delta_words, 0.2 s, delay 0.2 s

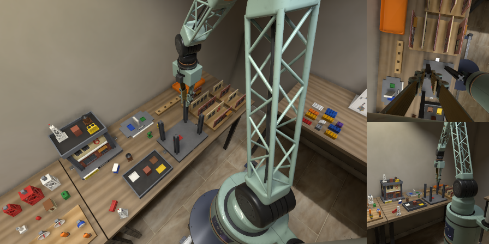R 21 734 691, 0 100 0, 71 0 -71, 21. Base. Camera 930, 1 80 60, 100 -1 0

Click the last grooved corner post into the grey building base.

R right 1 down 9 away 1 close 20 B500500500
